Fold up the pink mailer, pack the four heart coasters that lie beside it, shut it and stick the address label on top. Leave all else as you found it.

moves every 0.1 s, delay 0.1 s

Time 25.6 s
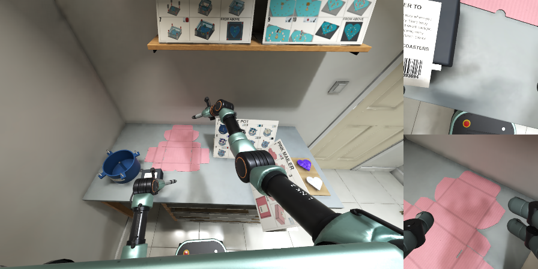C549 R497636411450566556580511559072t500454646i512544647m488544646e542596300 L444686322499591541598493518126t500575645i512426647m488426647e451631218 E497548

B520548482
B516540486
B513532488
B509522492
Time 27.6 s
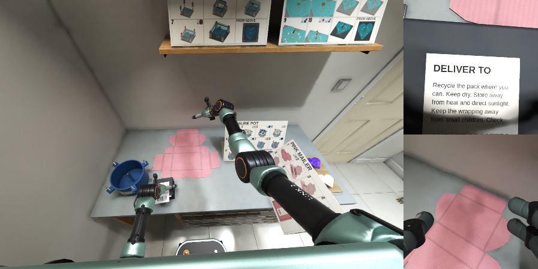C549 R497636411450566556580511559072t500454646i512544647m488544646e542596300 L442703322500591541598493517126t500576645i512426647m488425646e447631220 E497548

Li500504500
Li500505500
Li500505500
Li500504500
Li500505500
Li500504500
Lt500498501i500499500m500502501
Lt500484505i500510502m500513504
Lt500468507i500522503m500524506
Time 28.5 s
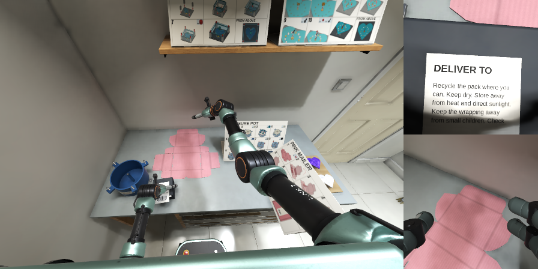C549 R497636411450566556580511559072t500454646i512544647m488544646e542596300 L442704322500591541598493517126t500576645i512433647m488426646e446631220 E497548

Lt500458506i500532503m500532506
Li500532503
Li500533502m500526505
Li500534502
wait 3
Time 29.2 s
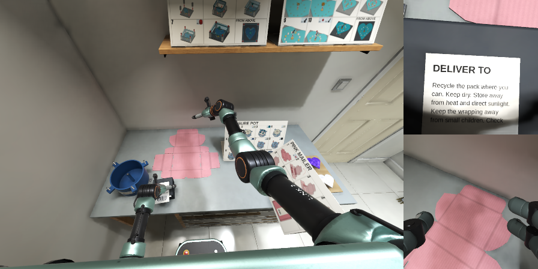C549 R497636411450566556580511559072t500454646i512544647m488544646e542596300 L442703322500591541598493517118t500569647i512435647m488432648e446631220 E497548

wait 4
L500495499
L500490499
L500485499
L500480499
L501482500
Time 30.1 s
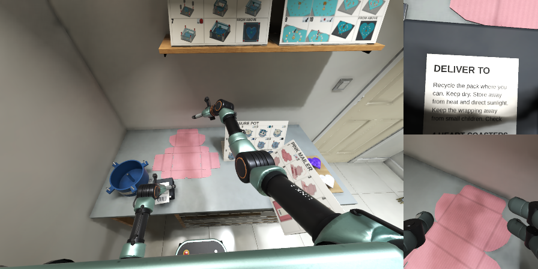C549 R498636411450566556580511559072t500454646i512544647m488544646e542596299 L442701321500592540598493517115t500567648i512435647m488434648e447631218 E497548

Lt500465504i500530503m500526505
hold
hold
L500485498
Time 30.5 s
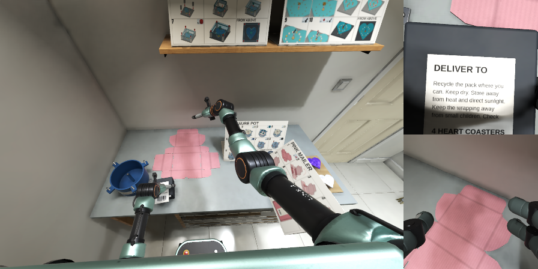C549 R497636411450566556580511559072t500454646i512544647m488544646e542596299 L443700322500591541598493517116t500566648i512435647m488433648e447631219 E497548

R502498497
L500488490
L499491478
L497490467
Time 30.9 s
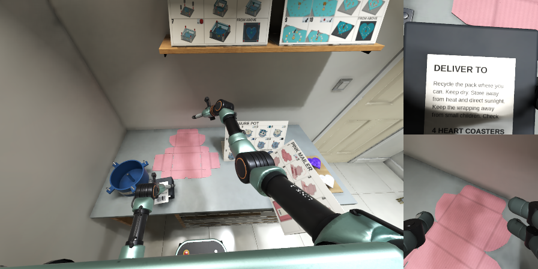C549 R498636411450566556580511559072t500454646i512544647m488544646e542596299 L442698319500591541598493517115t500566648i512435647m488433648e447631217 E497548

L495489463
L491489464
L484489468
L476490475
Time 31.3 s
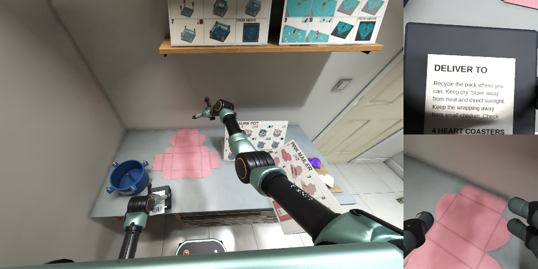C549 R498636411450566556580511559072t500454646i512544647m488544646e542596299 L439697306500591541598493517115t500566648i512435647m488433648e445628205 E497548

L469492483
L466493489
L465492491
L465493492
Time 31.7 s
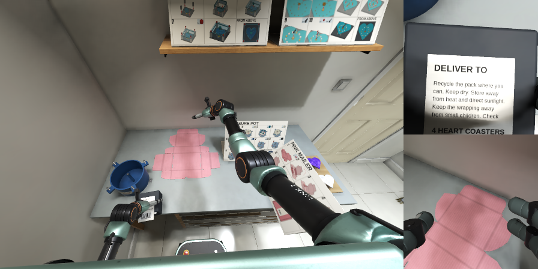C549 R498636411450566556580511559072t500454646i512544647m488544646e543596299 L426697299500591541598493517115t500566648i512435647m488433648e429625198 E497548

L465493494
L466493496
L469493498
L474495499
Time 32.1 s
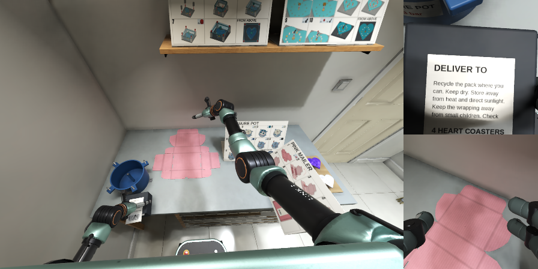C549 R498636411450566556580511559072t500454646i512544647m488544646e543596299 L410697298500591541598493517115t500566648i512434647m488433648e407618198 E497548

L481499499
L488502499
L496504498
L501502497
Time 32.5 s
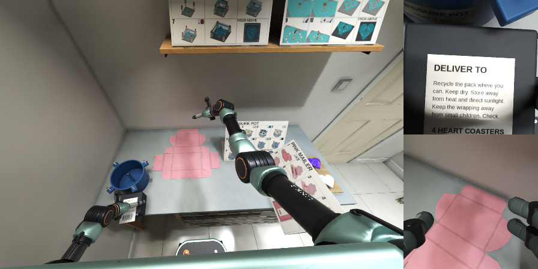C549 R498636411450566556580511559072t500454646i512544647m488544646e543596299 L404700299500591541598493517115t500566648i512434647m488433648e404616200 E497548

L503499496
hold
hold
hold
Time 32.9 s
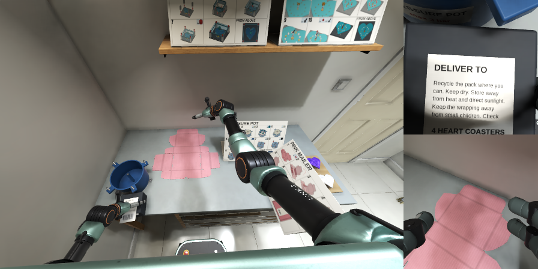C549 R497637411450566556580511559072t500454646i512544647m488544646e542596299 L403701299499591541598494516115t500566648i512435647m488433648e404618201 E497548

L499501495
L500502495
L499503495
hold
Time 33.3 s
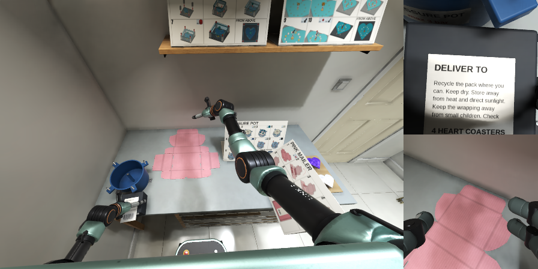C549 R497636411450566556580511559072t500454646i512544647m488544646e542596300 L404701300499591542598494516115t500567648i512435647m488433648e404618201 E497548

hold
hold
L497508493t500468504i500522503m500520504
Lt500472505i500519503m500516504
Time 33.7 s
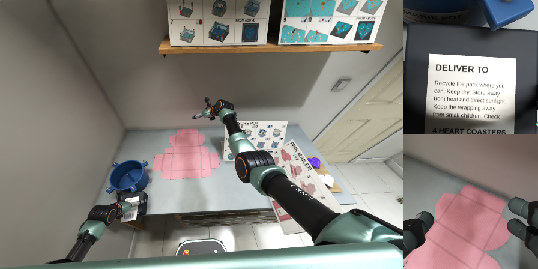C549 R497636411450566556580511559072t500454646i512544647m488544646e542596300 L404701301498591542598494516116t500568647i512436648m488434649e405619202 E497548

L496507492499500498500t500488504i500511503m500509503
Lt500499501i500499501m500498500
Lt500503499i500491499m500492498
Lt500502499i500490498
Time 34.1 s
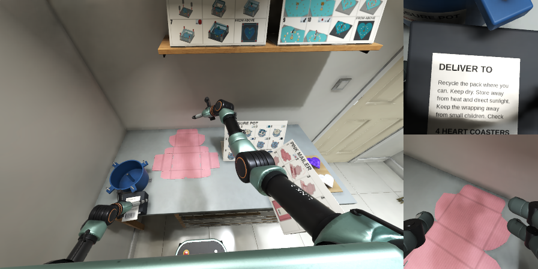C549 R497637411450566556580511559072t500454646i512544647m488544646e542596300 L404702301499591542598494516126t500575645i512434648m488432649e405619202 E497548

hold
Li500497499
L498503493t500495502
L498500493t500494503
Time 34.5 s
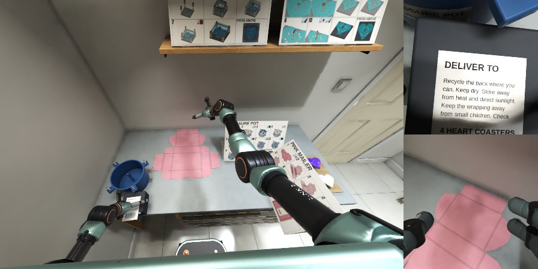C549 R497636411450566556580511559072t500454646i512544647m488544646e542596300 L404702301500591542598492516126t500579644i512427647m488427647e405618202 E497548

L499487493t500494503
L499473493t500494503
L503460495t500495503
L508456500500501501500t500495501i500504500m500504500
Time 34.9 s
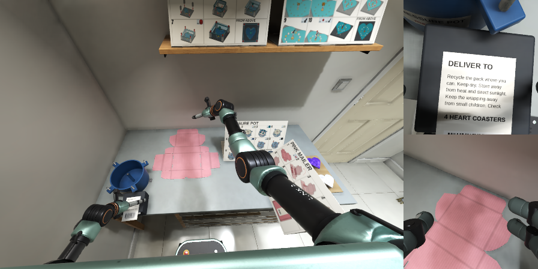C549 R497636411450566556580511559072t500454646i512544647m488544646e542596300 L404695300500591542598493516126t500574646i512427647m488427647e401615200 E497548

L516455512501502502500t500490499i500512500m500511500
L521462523502502502500i500512500m500511500
L521466535504502502500t500493498i500511499m500510499
L517471541504502502500t500494499i500511499m500510499
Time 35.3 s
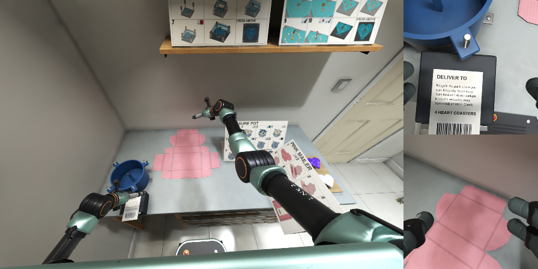C549 R498636412450566556580511559072t500454646i512544647m488544646e542596300 L411676309499589545599495513106t500563646i512440647m488439647e399616204 E497548

L513477545505502501500t500494500i500511500m500510500
L511480548505502500500t500493500i500512500m500512500
L511484547505503499500t500493500i500506500m500510500
L512484548504503498500t500492500i500505500m500505500
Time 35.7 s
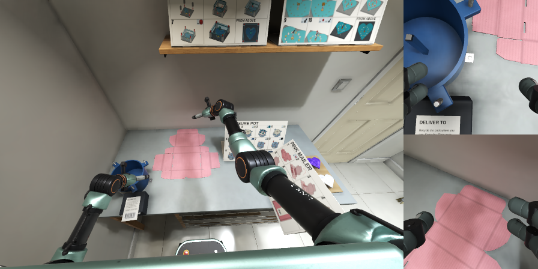C549 R498636411450566556580511559072t500454646i512544647m488544646e542596300 L416668328500586550599494510084t500554646i512453646m488453647e410625219 E497548

L514485549504504498500t500492500m500503500
L515485549504504499500t500500501i500504500m500503500
L516486547504504499500t500489500i500513499m500513499
L517484548504504498500t500497499i500501500m500501500
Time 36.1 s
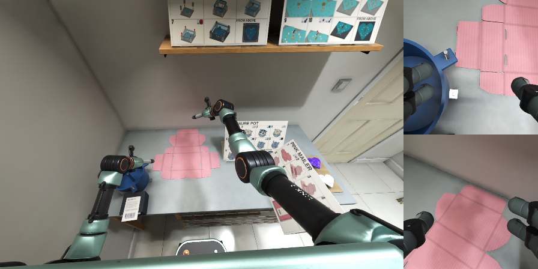C549 R498636411450566556580511559072t500454646i512544647m488544646e542596300 L421663346504584554600492505076t500550646i512457646m488456647e417628233 E497548

L517484547504504498500t500496499i500501500m500502500
L518484546503505498500t500502499i500494500m500494500
L518483545503505499500t500501500i500496500m500496500
L519482546503504499500
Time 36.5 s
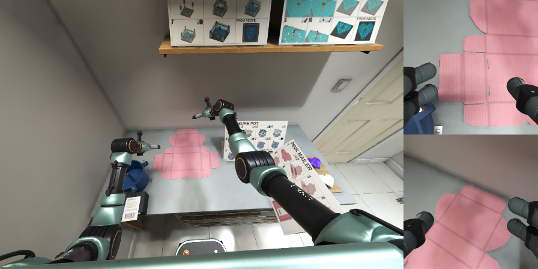C549 R498636411450566556580511559072t500454646i512544647m488544646e542596300 L428657366511581557599489497070t500545645i512458646m488458647e425627252 E497548

L520482545503504499500
L520481545502504499500
L520480545502503500500
L520480544502503501500
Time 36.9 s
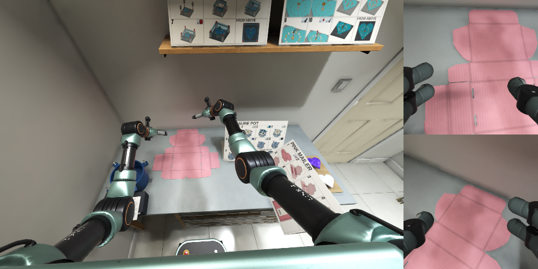C549 R497636411450566556580511559072t500454646i512544647m488544646e542596299 L436650386515579559599488491072t500545645i512456646m488456647e432620270 E497548

L521480543503503501500
L520479542503503501500
L520481537503503501500
L517484528503502501500
